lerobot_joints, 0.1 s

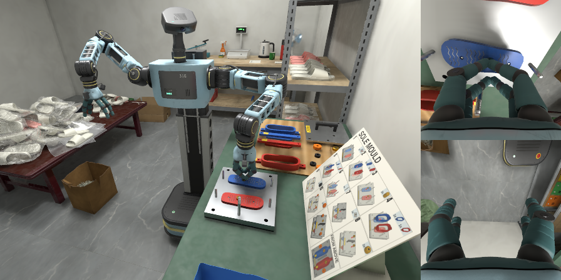R joints 24 132 -21 135 -56 71 112, 298 -363 197, 0 0 -100, 0 100 0, 112, tips 19 -66 131, 19 66 131, -19 66 131, -19 -66 131. L joints 93 68 -104 92 -87 83 -62, 463 377 57, -8 -1 -100, 8 -100 0, 0, tips 18 1 128, 19 -9 130, -19 -5 130, -19 5 130. Torso joints 684. Base. Camera 1185 431 603, -85 -22 -48, -23 97 -3
{"right_j1.pos": 24.4, "right_j2.pos": 132.0, "right_j3.pos": -21.2, "right_j4.pos": 134.8, "right_j5.pos": -55.8, "right_j6.pos": 70.8, "right_j7.pos": 112.0, "right_grip.pos": 100, "right_thumb_x.pos": 18.6, "right_thumb_y.pos": -65.8, "right_thumb_z.pos": 131.2, "right_index_x.pos": 18.6, "right_index_y.pos": 65.7, "right_index_z.pos": 131.2, "right_middle_x.pos": -18.6, "right_middle_y.pos": 65.7, "right_middle_z.pos": 131.2, "right_ring_x.pos": -18.6, "right_ring_y.pos": -65.7, "right_ring_z.pos": 131.2, "left_j1.pos": 92.8, "left_j2.pos": 67.8, "left_j3.pos": -103.5, "left_j4.pos": 92.3, "left_j5.pos": -87.0, "left_j6.pos": 82.9, "left_j7.pos": -61.6, "left_grip.pos": 0, "left_thumb_x.pos": 17.6, "left_thumb_y.pos": 0.8, "left_thumb_z.pos": 128.2, "left_index_x.pos": 18.6, "left_index_y.pos": -9.2, "left_index_z.pos": 130.3, "left_middle_x.pos": -18.6, "left_middle_y.pos": -5.5, "left_middle_z.pos": 130.2, "left_ring_x.pos": -18.6, "left_ring_y.pos": 5.4, "left_ring_z.pos": 130.4, "t1.pos": 683.9, "forward.pos": 0.0, "left.pos": 0.0, "turn_left.pos": 0.0}

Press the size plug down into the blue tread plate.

{"right_j1.pos": 24.1, "right_j2.pos": 131.9, "right_j3.pos": -20.6, "right_j4.pos": 134.6, "right_j5.pos": -55.6, "right_j6.pos": 71.1, "right_j7.pos": 112.2, "right_grip.pos": 100, "right_thumb_x.pos": 18.6, "right_thumb_y.pos": -65.8, "right_thumb_z.pos": 131.2, "right_index_x.pos": 18.6, "right_index_y.pos": 65.7, "right_index_z.pos": 131.2, "right_middle_x.pos": -18.6, "right_middle_y.pos": 65.7, "right_middle_z.pos": 131.2, "right_ring_x.pos": -18.6, "right_ring_y.pos": -65.7, "right_ring_z.pos": 131.2, "left_j1.pos": 92.6, "left_j2.pos": 67.6, "left_j3.pos": -103.6, "left_j4.pos": 92.0, "left_j5.pos": -86.8, "left_j6.pos": 83.9, "left_j7.pos": -61.6, "left_grip.pos": 0, "left_thumb_x.pos": 18.6, "left_thumb_y.pos": 5.8, "left_thumb_z.pos": 129.2, "left_index_x.pos": 18.6, "left_index_y.pos": -3.2, "left_index_z.pos": 128.3, "left_middle_x.pos": -18.6, "left_middle_y.pos": -3.5, "left_middle_z.pos": 128.2, "left_ring_x.pos": -18.6, "left_ring_y.pos": 3.4, "left_ring_z.pos": 128.4, "t1.pos": 682.7, "forward.pos": 0.0, "left.pos": 0.0, "turn_left.pos": 0.0}
